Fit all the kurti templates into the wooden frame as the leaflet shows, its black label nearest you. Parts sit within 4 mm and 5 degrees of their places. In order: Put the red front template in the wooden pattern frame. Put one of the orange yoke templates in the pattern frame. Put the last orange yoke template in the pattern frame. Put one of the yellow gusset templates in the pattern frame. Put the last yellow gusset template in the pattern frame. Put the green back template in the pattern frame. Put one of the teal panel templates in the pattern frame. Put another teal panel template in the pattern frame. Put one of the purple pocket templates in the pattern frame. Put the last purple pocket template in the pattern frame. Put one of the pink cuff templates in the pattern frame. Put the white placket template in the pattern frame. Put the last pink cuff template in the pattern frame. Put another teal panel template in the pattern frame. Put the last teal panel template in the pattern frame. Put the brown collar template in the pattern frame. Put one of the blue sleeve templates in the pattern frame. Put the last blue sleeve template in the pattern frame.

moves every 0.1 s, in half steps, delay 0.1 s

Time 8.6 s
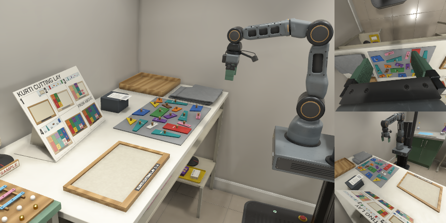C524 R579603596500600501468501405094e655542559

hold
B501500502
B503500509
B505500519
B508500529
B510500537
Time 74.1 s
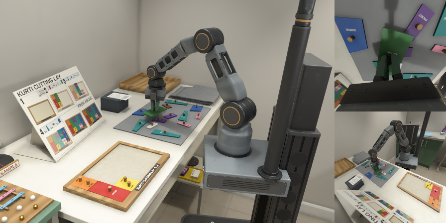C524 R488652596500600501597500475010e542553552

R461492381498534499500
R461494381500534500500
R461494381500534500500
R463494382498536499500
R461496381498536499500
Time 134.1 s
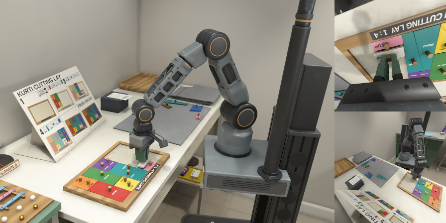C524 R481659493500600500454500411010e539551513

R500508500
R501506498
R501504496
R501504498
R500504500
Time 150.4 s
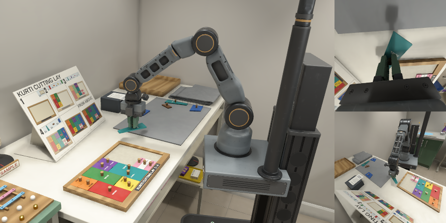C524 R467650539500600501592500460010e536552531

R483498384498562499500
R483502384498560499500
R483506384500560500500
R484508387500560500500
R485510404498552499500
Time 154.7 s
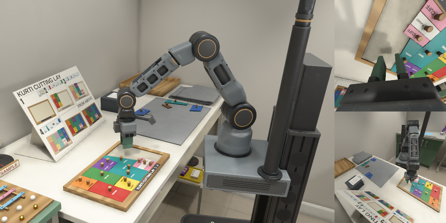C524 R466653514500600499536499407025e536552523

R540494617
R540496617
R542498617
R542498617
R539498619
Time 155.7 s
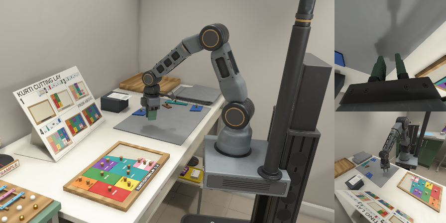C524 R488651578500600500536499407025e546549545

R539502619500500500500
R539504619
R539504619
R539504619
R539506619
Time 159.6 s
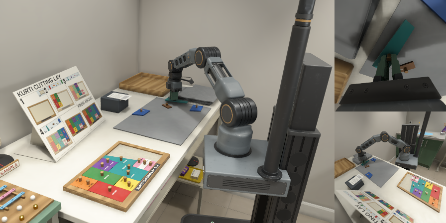C524 R516657660500600500537500407010e548577586

R478484441
R468484419
R460486398
R456488384
R455490380
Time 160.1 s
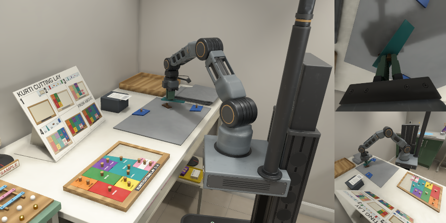C524 R508653639501600501537500407010e546563572

R453490379
R453492379
R453494379500498500500
R453496379
R453496379
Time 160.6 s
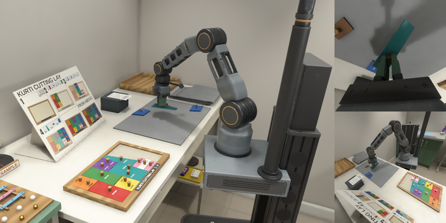C524 R496650606500600501538501408010e545553554

R453496379
R452496381
R453496379
R453498379
R451500379498498499500
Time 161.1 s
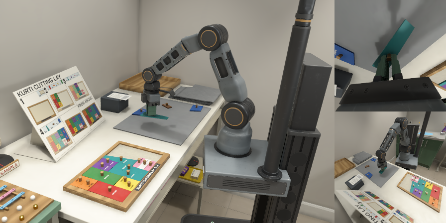C524 R482650570500600501538501408010e544549541

R451500380
R451500380
R451502379
R451502379
R451504379
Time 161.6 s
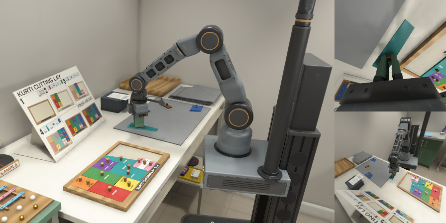C524 R471650540501600501539501408010e538551530

R451506379
R452508383
R457510399
R466512421
R478512447
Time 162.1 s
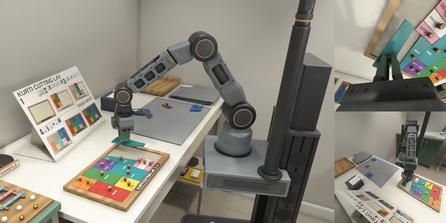C524 R460652510500600501539500408010e530556519

R488514471
R493526488
R497536497500498500500
R498526499
hold
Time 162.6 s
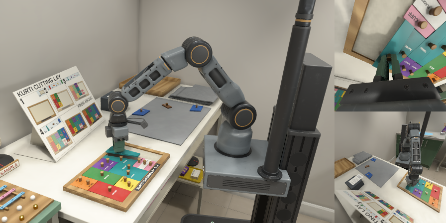C524 R457658504500600500540500408010e526560517

hold
hold
R501500502
R501502502500502500500
R502504501
R502508501
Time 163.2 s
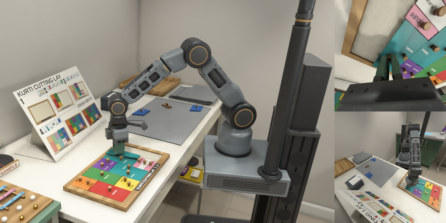C524 R457659504500600500539500408010e526560517

R500508500
R500506500
R501506498
R501506498
R500504500
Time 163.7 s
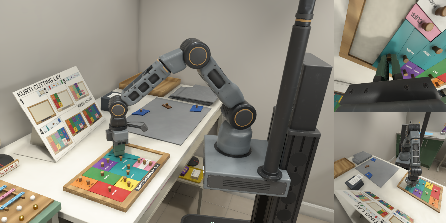C524 R458661504500600500539500408010e525561516

hold
hold
R499502502500500500515
hold
hold
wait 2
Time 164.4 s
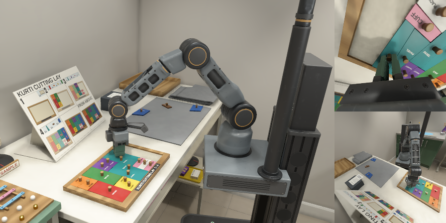C524 R458661504500600500539500408020e525561517

hold
R501488498
R501468498
R502462507
R508472523500498500500
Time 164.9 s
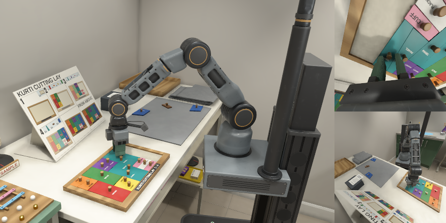C524 R458656505500600500539500408025e527559517

R515484546500496500500
R525486570500496500500
R532488593500494500500
R538490610500492500500
R540492617500492500500
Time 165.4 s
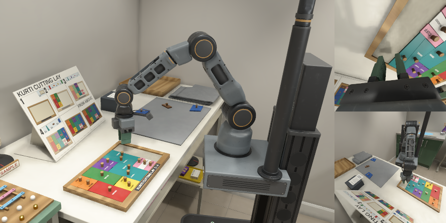C524 R465652526500600500544500410025e534553526

R541494619500492500500
R543496620500492500500
R543498622502492501500
R543500622502492499500
R541500621502492499500
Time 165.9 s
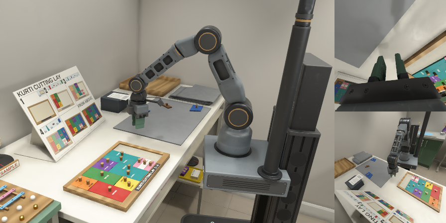C524 R475651555500600500550500413025e540550538

R541500621500492500500
R541500621500492500500
R541502621502492501500
R541504621502492501500
R541504621502492501500
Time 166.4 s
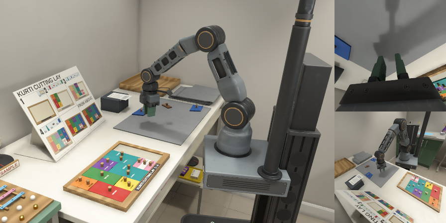C524 R486652588500600500556500417025e543552550

R543504622502492499500
R540506623502492499500
R540508623500492500500
R540510623500492500500
R541512621502492501500
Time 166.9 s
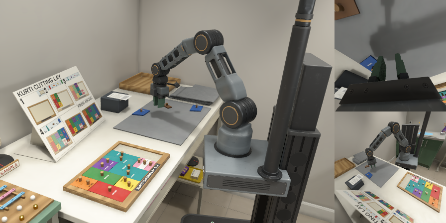C524 R497653621500600499562500422025e543560567

R538514610502494501500
R531514591500494500500
R520514565
R511514541502498499500
R506510521
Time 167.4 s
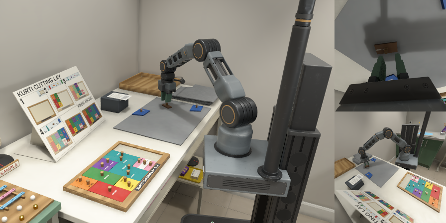C524 R505657646500600500566500425025e544571579

hold
hold
hold
R500510500
R502520501
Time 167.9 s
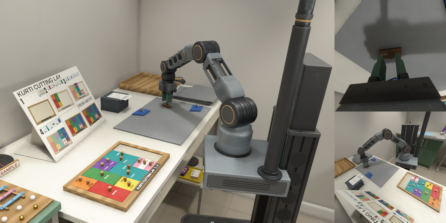C524 R506658647500600500566500425025e544572580

R502524501
R500522500
R500514500
hold
hold
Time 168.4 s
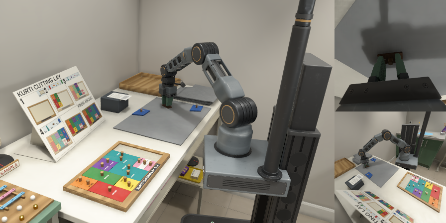C524 R506663647500600500566500425025e543573581

hold
R500500500500500500475
hold
hold
hold
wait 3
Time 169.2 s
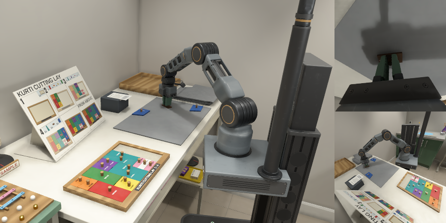C524 R506663647500600500566500425010e543573581

hold
R500486500
R500464500
R498458491500502500500
R497470476500504500500
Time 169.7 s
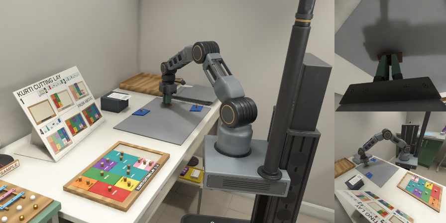C524 R506656645500600500565500424010e544571579

R495480455500510500500
R494484431500516500500
R492484408500520500500
R491486391498522499500
R490488382498524499500
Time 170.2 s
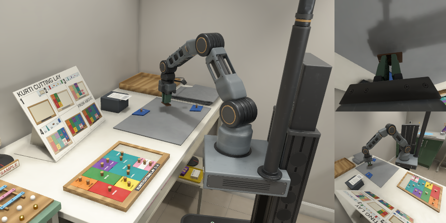C524 R504652626500600501554501416010e547558566

R489492379498526499500
R489492379498526499500
R489492379498526499500
R489494379500526500500
R489496379500526500500
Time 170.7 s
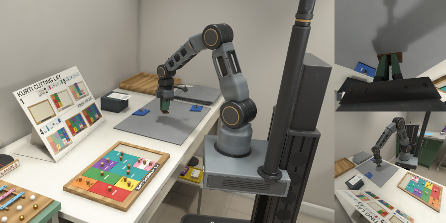C524 R501650593500600501532501405010e551548548

R489496379498526499500
R489498379498526499500
R489498379498526499500
R489500379498526499500
R489500379498526499500
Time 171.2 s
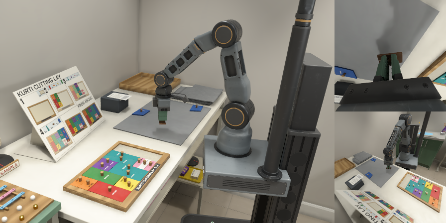C524 R499650560500600501507501400010e557544534

R487500379498526499500
R487502379500526500500
R489504379500526500500
R487504379498526501500
R487506379498526501500
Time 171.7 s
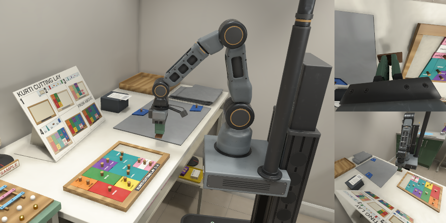C524 R496650527500600501483501401010e559543526

R488510390498524499500
R490512409498520499500
R493512435498514499500
R496512459498508499500
R496518480500504500500
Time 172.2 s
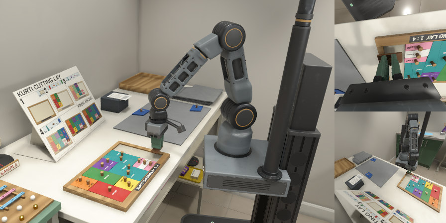C524 R495653506500600500467500405010e554545521

R496532493500502500500
R499532498
R500518500
hold
hold
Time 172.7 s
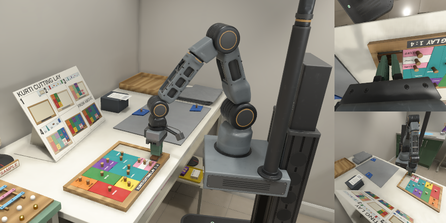C524 R494659505501600500467500406010e549546519

hold
R501500498
R501502498500502500500
R501504498
R501508498
R502508499
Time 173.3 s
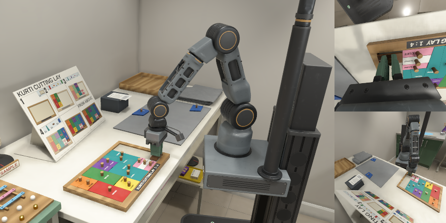C524 R494660504500600500466500406010e548546519

R502506501
R500506500
R500506500
hold
hold
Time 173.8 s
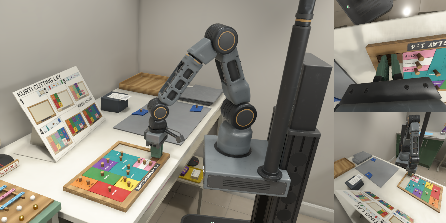C524 R495661504500600500466500406010e548547519

R500502500500500500515
hold
hold
hold
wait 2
R500488500
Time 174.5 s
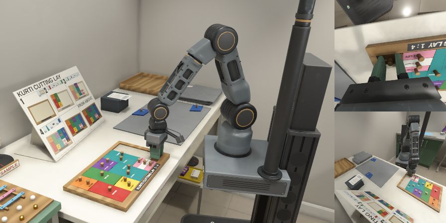C524 R495662504501600500466500406025e547547519

R500470500
R504462507500498500500
R508472521500496500500
R518482545500492500500
R527486569500490500500
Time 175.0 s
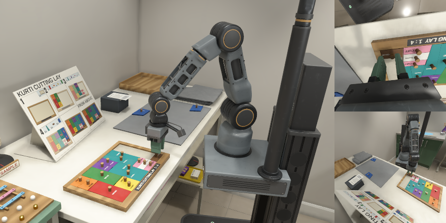C524 R496654509500600500469500405025e555544522

R535488590500488500500
R541492606500484500500
R547494615500482500500
R548494619500482500500
R548496619502482501500
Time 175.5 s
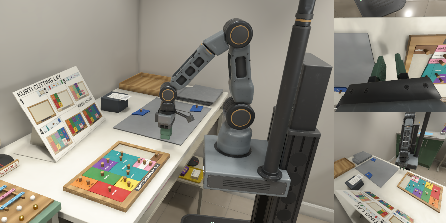C524 R506652534500600499481499402025e567542528

R548498619502482501500
R546498618502482499500
R546500618502482499500
R546500618502482499500
R547500621502482501500
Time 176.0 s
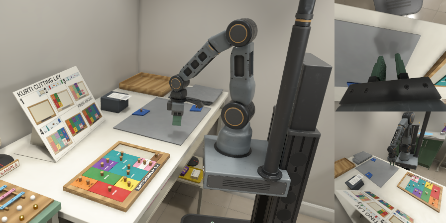C524 R520651570500600500500500400025e567542533

R547502621502482501500
R547504621502482499500
R546504618502482499500
R545504620502482499500
R547506621501482498500
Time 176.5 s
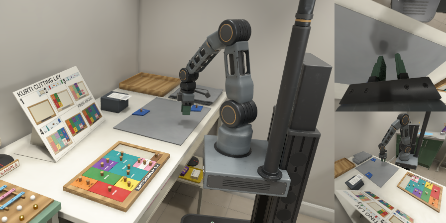C524 R532652602500600500516500401025e563545547

R547508621500482500500
R547510621502482501500
R547512621502482499500
R542514609502484499500
R533514590502488501500
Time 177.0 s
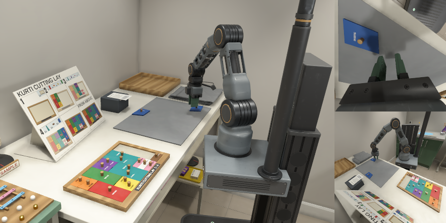C524 R543654631500600499531500405025e563554568

R525514564502490501500
R515514540
R506512521501496498500
hold
hold
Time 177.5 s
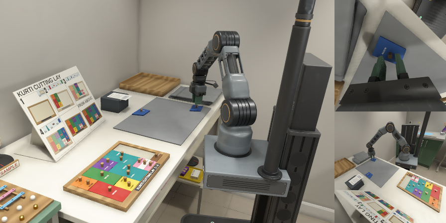C524 R548658643500600500537500407025e564559575

R500500500
hold
R500506500
R501514498502500501500
R501520498
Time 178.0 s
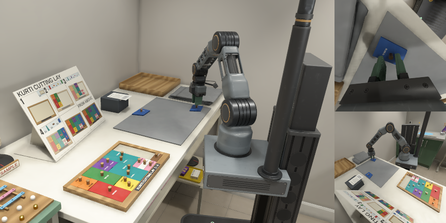C524 R548659643500600500537500407025e564560576

R501522498
R500518500
R500508500
hold
hold
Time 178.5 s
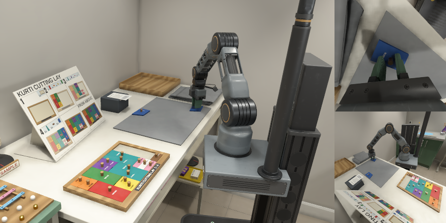C524 R548663643500600501537501407025e563561577

R500500500500500500475
hold
hold
hold
hold
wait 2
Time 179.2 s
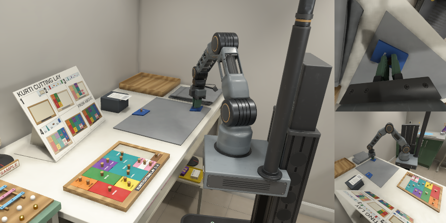C524 R548663643500600501537501407010e563561577

hold
R500488500
R500466500
R496456493500504500500
R489468480500508500500
R477480458500516500500
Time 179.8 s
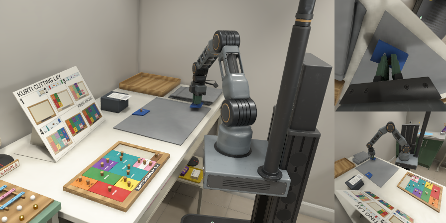C524 R547655640500600501533501406010e564557573

R465484435500524500500
R455484413498530499500
R447488398498536499500
R443490391500540500500
R443490386500540500500
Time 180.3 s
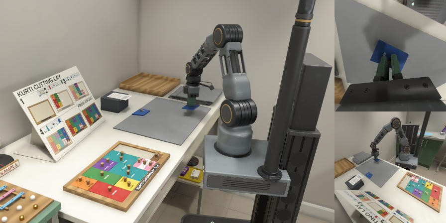C524 R535652617500600501505501400010e562548556

R443492386498540501500
R443494386498540501500
R443494386498540499500
R442494388498540499500
R442496388498542501500
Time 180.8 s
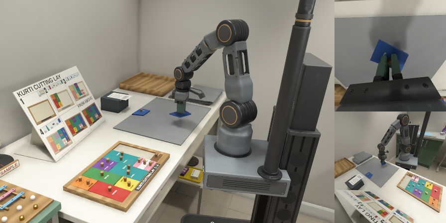C524 R519650587501600501468501405010e563543540

R442498388499542502500
R443498386500540500500
R441498386498540499500
R440500388498540501500
R440500388498540501500
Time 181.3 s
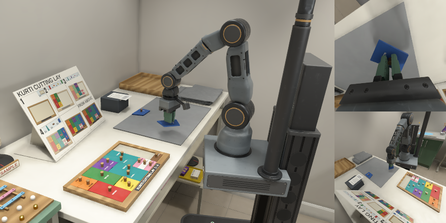C524 R504649556501600501435501424010e562542532

R440502388498540499500
R438504387500540500500
R440504388500540500500
R440506388498540501500
R445510398498538501500
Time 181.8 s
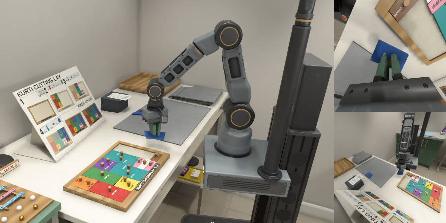C524 R489650525501600501412501453010e552545526

R455512415498532499500
R467512438500522500500
R478512462499514502500
R489520482
R495532494
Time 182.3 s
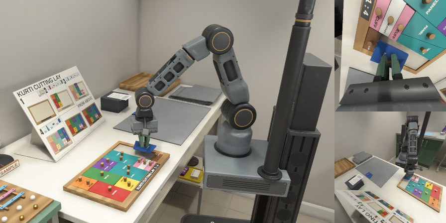C524 R481655510500600500404500471010e544548521

R498532499500502500500
R498516499
R500504500500500500500
hold
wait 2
R501502502
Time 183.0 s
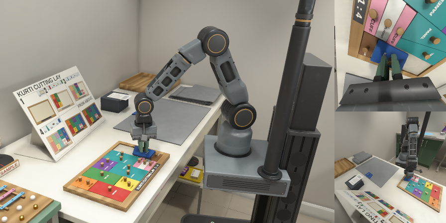C524 R481659510500600500404500471010e541550520

R501504502
R502506501
R502508501
R502508501
R502506501
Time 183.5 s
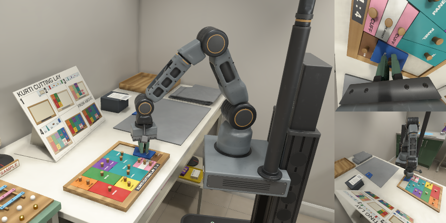C524 R481660510500600500404500471010e540550520

R500506500
R500504500
R500502500
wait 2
R500502500500500500515
hold
